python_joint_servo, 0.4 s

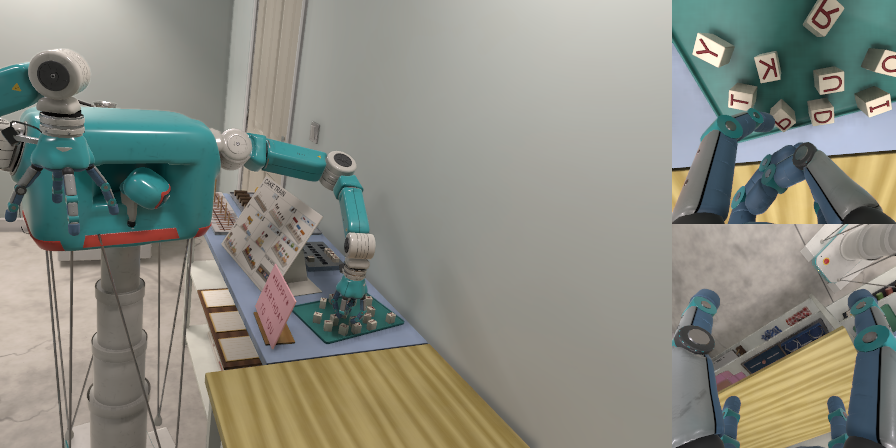R joints 91 52 -50 94 103 -115 -24, 442 -197 442, 0 0 -100, 0 100 0, 126, tips 0 -73 123, 72 0 123, 0 72 123, -72 0 123. L joints 33 81 -58 98 -99 65 141, 378 496 59, 0 0 -100, -45 89 0, 0, tips 0 -24 80, 20 0 123, 0 5 96, -20 0 123. Torso joints 539. Base. Camera 1288 -327 759, -73 59 -34, 58 80 15
right.servo_j([1.595, 0.903, -0.864, 1.633, 1.804, -2.015, -0.419])
right.gripper.move(0.126)
right.move_thumb(0.000, -0.073, 0.123)
right.move_index(0.072, 0.000, 0.123)
right.move_middle(0.000, 0.072, 0.123)
right.move_ring(-0.072, 0.000, 0.123)
left.servo_j([0.581, 1.421, -1.011, 1.702, -1.727, 1.129, 2.463])
left.gripper.move(0.000)
left.move_thumb(0.000, -0.024, 0.080)
left.move_index(0.020, 0.000, 0.123)
left.move_middle(0.000, 0.005, 0.096)
left.move_ring(-0.020, 0.000, 0.123)
torso.move(0.539)
base.move(0.000, 0.000, 0.000)

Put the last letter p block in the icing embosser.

left.servo_j([0.574, 1.414, -1.014, 1.697, -1.734, 1.118, 2.465])
left.move_thumb(0.000, -0.024, 0.084)
left.move_middle(0.000, 0.012, 0.085)
left.move_ring(-0.020, 0.000, 0.124)
